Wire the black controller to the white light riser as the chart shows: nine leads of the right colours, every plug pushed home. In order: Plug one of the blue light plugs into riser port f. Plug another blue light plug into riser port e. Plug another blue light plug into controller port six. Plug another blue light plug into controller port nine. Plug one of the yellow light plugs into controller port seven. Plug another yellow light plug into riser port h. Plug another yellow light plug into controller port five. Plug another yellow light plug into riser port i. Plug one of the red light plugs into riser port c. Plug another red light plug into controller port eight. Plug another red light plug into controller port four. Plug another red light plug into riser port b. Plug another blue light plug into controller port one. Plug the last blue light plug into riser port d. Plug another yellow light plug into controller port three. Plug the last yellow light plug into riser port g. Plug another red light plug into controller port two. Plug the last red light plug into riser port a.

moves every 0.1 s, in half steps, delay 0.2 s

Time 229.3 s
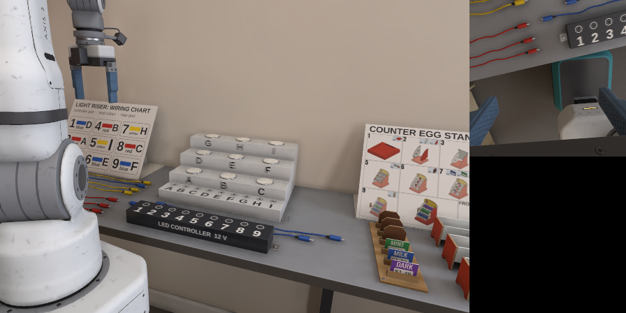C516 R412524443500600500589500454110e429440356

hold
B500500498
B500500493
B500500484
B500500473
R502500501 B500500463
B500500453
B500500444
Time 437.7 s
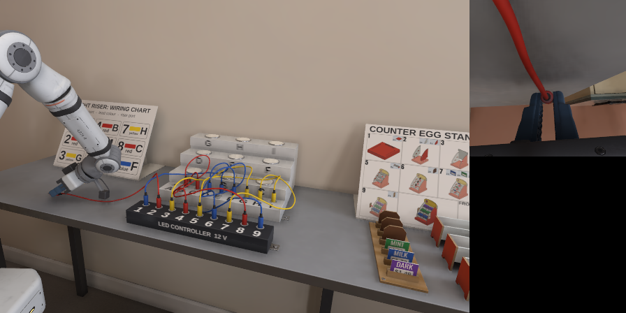C516 R361597471419557511489504401011e384496403

R583428506524470460500
R591432508522470460500
R597438508522470460500
R601440510524470460500
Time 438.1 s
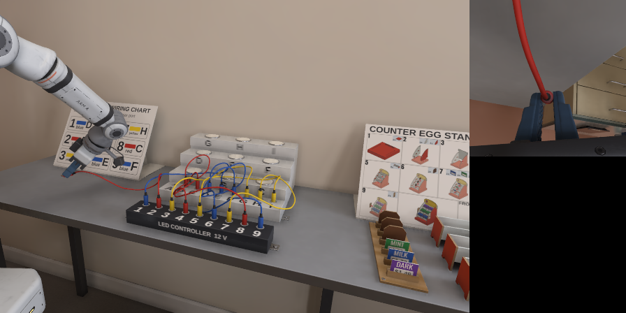C516 R376581472435575507512520403011e383490393

R604444512525470459500
R606448512523470458500
R606452512523470458500
R605458514524470460500
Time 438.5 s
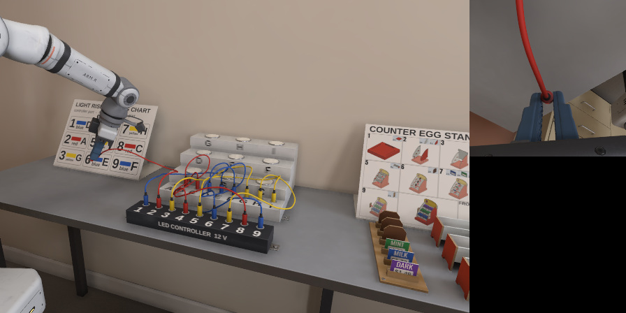C516 R398569474458590510540528413011e383488388

R604462513524470460500
R602466513525470459500
R599472514525470459500
R594478516525470459500
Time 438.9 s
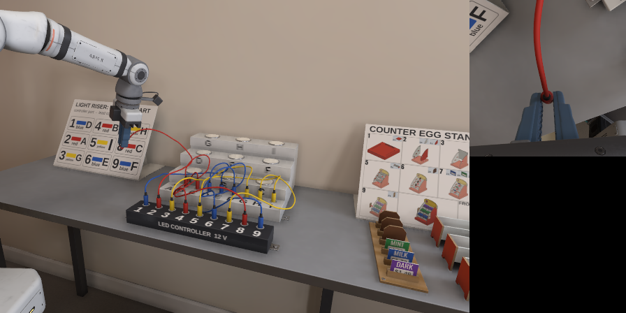C516 R421560477482596520566527430011e385488385

R585490516525470459500
R575502514525472459500
R559520509522474461500
R544542509520476465500
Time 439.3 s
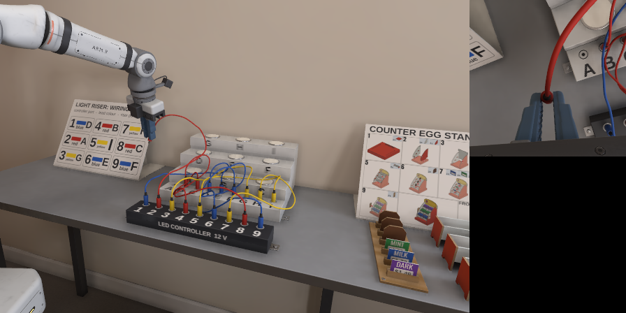C516 R440556479505593536586514451011e385487382

R527570508515482476500
R514594504508490486500
R505602502503496493500
R504594502
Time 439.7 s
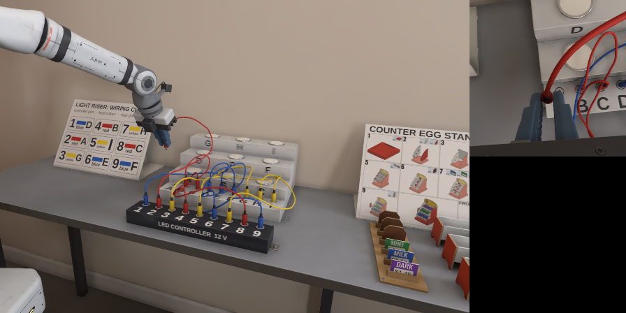C516 R448566481517585549594500466011e386487382

R509572504
R516550507
R516526507
R515510507
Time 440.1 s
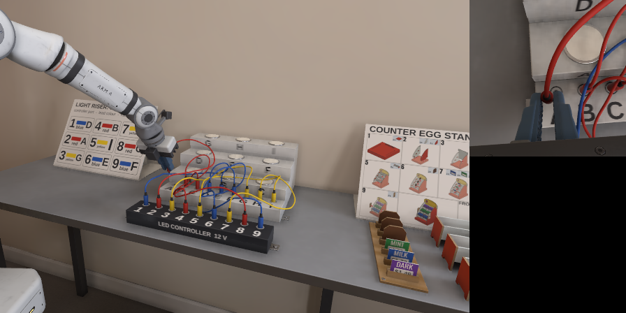C516 R450584482519585550594499467011e391490388

hold
hold
hold
R502512501
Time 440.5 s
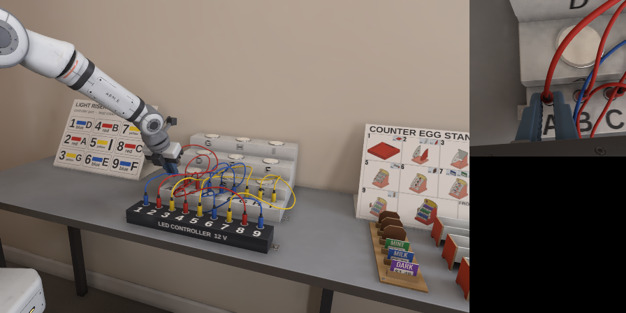C516 R452587483519585550594499467011e392491389

R502524501
R502526501
R500516500
R500514500
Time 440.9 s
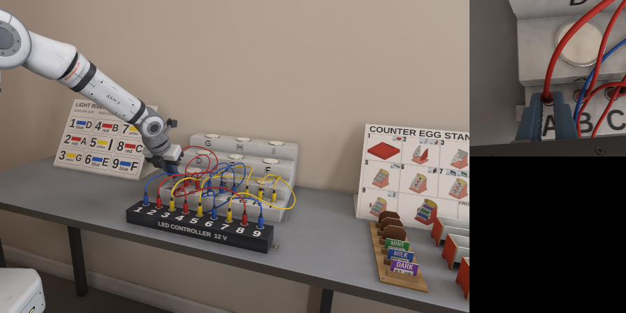C516 R453590483519585550594499467011e394492391

R500518500
R500522500
R500528500
R500526500
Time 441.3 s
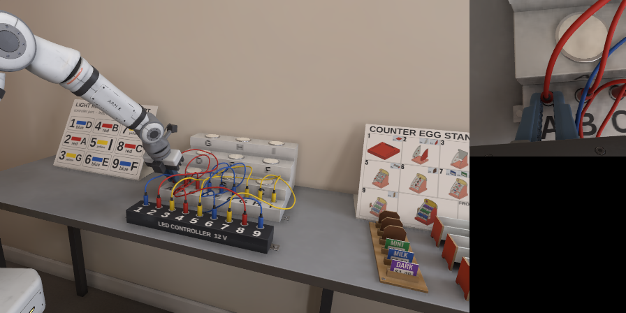C516 R453593483519584550594499467011e394493391

R500520500
R500506500
R500500500
R501498498
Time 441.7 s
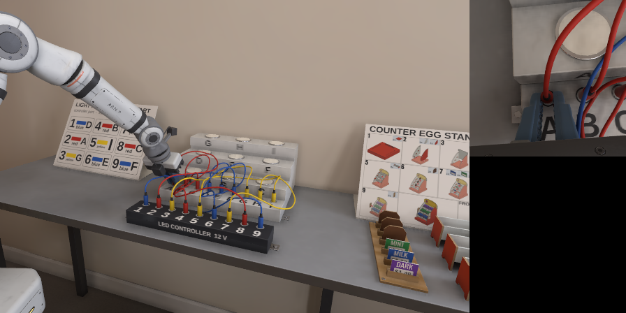C516 R453594483519584551594499467011e395493392

hold
hold
R501498498500500500513
hold
hold
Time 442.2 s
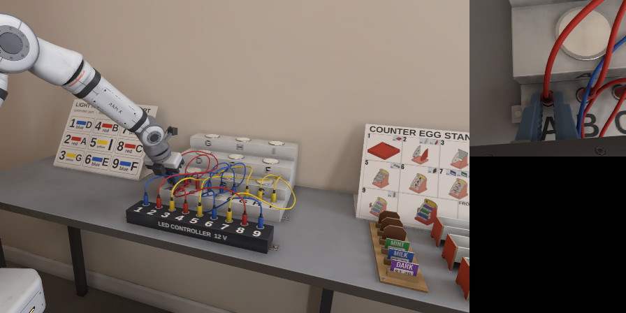C516 R453594483519585550594499467011e395493392

R498498499
hold
hold
R499496497
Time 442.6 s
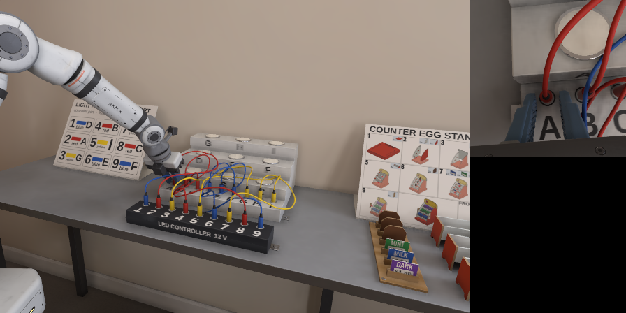C516 R453594483519585550594499467024e395493392

R498490490
R495474482
R491454476
R490432478497500501505
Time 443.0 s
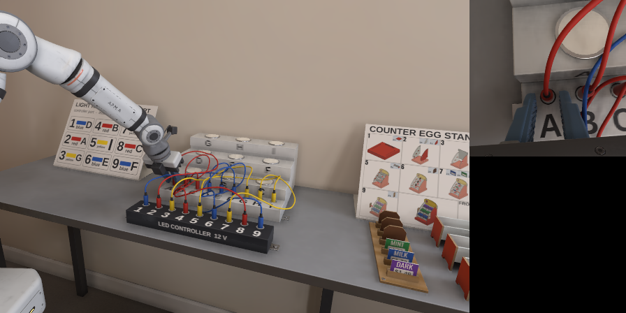C516 R452593482519585550594499467024e393492390

R494414484489500504500
R496408489479500508512
R497410488467500514500
R501420474466500513517
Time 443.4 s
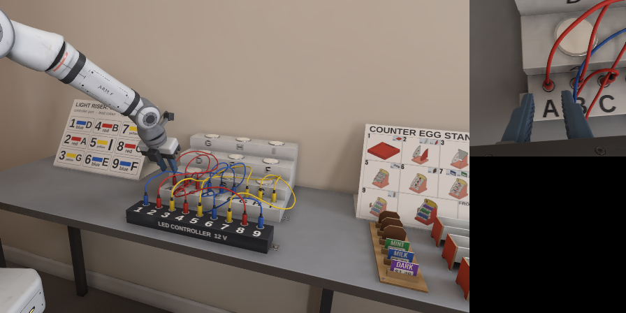C516 R451577478517587546594499467033e389488383

R505436454471500511500
R509454432481500509523
R514470414489500504500
R518478405497500501523
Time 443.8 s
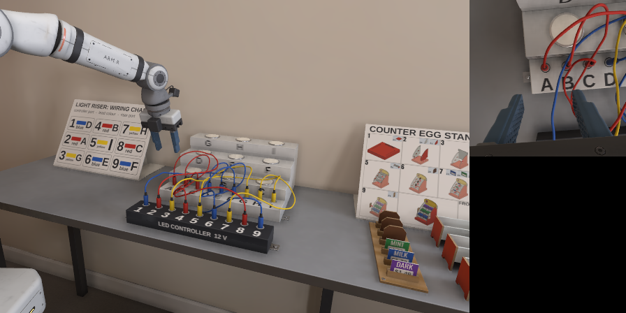C516 R451561470509596526594500467059e389488382

R518480401
R518480401498500499523
R517482403
R516482404500500500515
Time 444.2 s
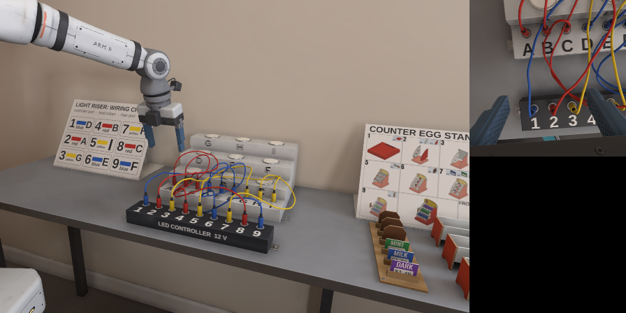C516 R454556450508597524594501467091e384483370

R515482408
R513484422
R508490447
R507496470
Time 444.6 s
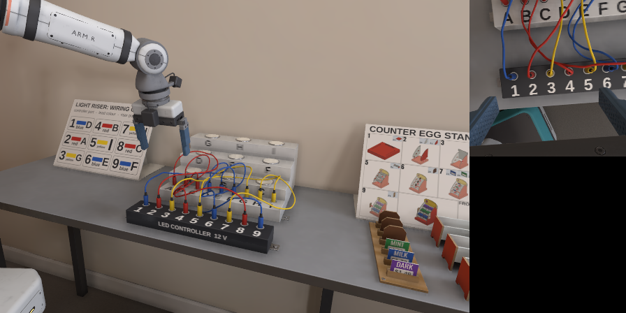C516 R458552430508597524594501467110e378481361

R503498488
hold
hold
hold
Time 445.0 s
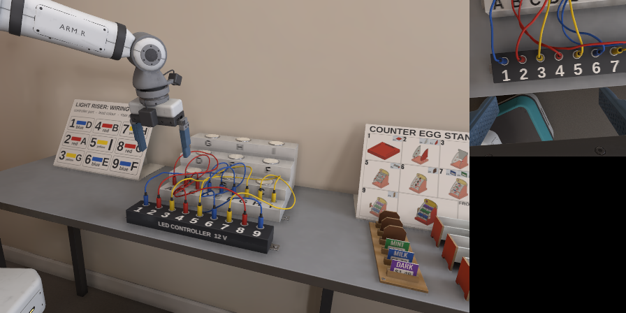C516 R459551424508597524594501467110e377481360

hold
hold
hold
hold
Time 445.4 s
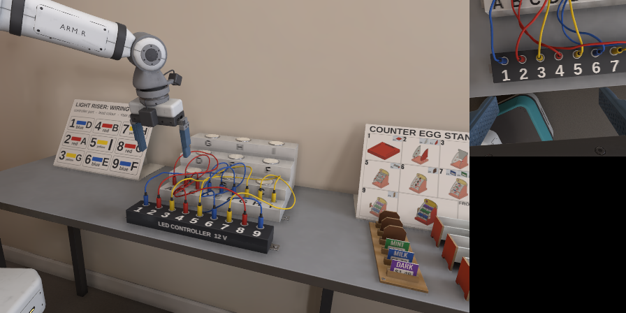C516 R459552424508597523594500467110e377481360

hold
hold
hold
hold
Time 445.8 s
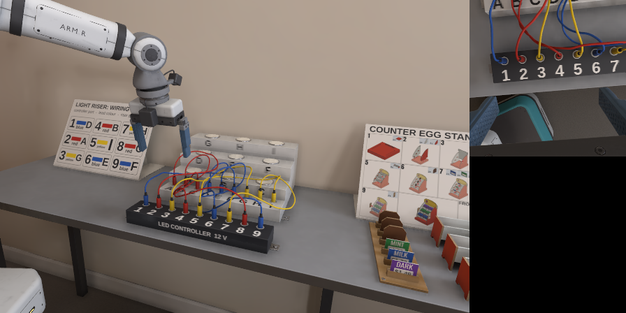C516 R459552424508597523594500467110e377481360

done
